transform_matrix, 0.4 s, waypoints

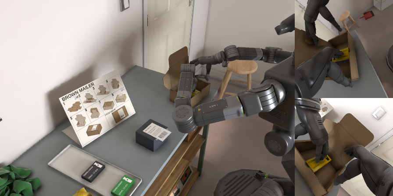R 540 39 909, 28 20 -94, 77 54 34, 96, tips 15 -13 123, 22 108 123, 4 106 125, -13 105 122, -27 101 104. L 473 160 850, -3 7 -100, -52 85 7, 96, tips 15 12 123, 21 -106 124, 4 -106 125, -12 -107 121, -28 -105 102. Base. Camera -430 1224 1831, 62 -52 -59, -64 -77 0
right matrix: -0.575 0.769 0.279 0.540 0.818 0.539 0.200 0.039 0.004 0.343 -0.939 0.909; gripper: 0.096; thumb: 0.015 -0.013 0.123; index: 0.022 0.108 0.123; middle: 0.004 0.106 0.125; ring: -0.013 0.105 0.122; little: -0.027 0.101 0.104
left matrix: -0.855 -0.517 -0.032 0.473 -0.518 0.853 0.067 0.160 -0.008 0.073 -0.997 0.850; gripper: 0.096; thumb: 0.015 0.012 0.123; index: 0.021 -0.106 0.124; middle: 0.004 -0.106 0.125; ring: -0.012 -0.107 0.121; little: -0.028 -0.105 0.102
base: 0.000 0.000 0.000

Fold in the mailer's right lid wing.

right matrix: -0.607 0.746 0.275 0.542 0.795 0.569 0.210 0.035 0.000 0.346 -0.938 0.909; index: 0.021 0.106 0.124; middle: 0.004 0.107 0.125; ring: -0.012 0.108 0.122; little: -0.028 0.104 0.102
left matrix: -0.855 -0.516 -0.054 0.472 -0.519 0.850 0.088 0.160 0.001 0.104 -0.995 0.843; gripper: 0.088; thumb: 0.015 0.008 0.124; middle: 0.003 -0.100 0.127; little: -0.028 -0.104 0.102
